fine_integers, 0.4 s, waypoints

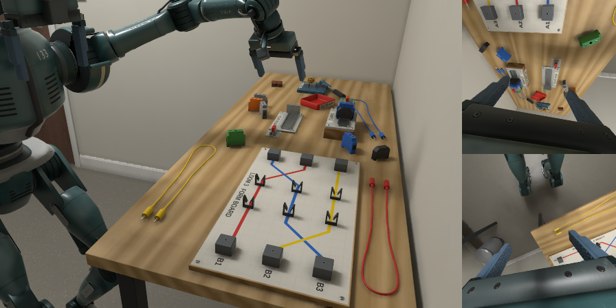R 348 -57 328, 0 0 -100, 0 100 0, 110. L 549 464 233, 6 49 -87, -100 -1 -7, 110. Base. Camera 983 -457 498, -48 75 -45, 84 54 1
34779,-5687,32807,-13,-31414,-11,11000,54894,46377,23324,-19342,18851,4366,11000,0,0,0

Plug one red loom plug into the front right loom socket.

35743,-5598,32325,-2481,-31350,-297,7117,54876,46380,23176,-19342,18853,4367,7067,0,0,0
